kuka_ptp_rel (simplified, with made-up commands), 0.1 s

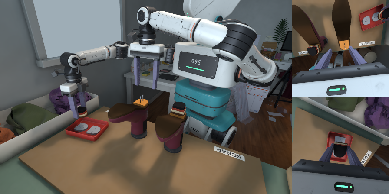R joints 97 31 -101 50 -81 88 -107, 616 -310 121, 0 0 -100, -82 -58 0, 54. L joints 114 -2 -83 76 -68 101 -77, 389 -79 292, 0 1 -100, 35 -94 -1, 73. Torso joints 273. Base. Camera 790 378 522, -60 -68 -43, -76 65 3

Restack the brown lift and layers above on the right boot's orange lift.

R: PTP_REL {A1 1.93, A2 1.41, A3 0.49, A4 4.88, A5 0.24, A6 1.33, A7 0.18}
R: GRIP(38.7)
L: PTP_REL {A1 0.46, A2 4.56, A3 0.83, A4 5.51, A5 1.16, A6 0.33, A7 1.37}
L: GRIP(74.3)
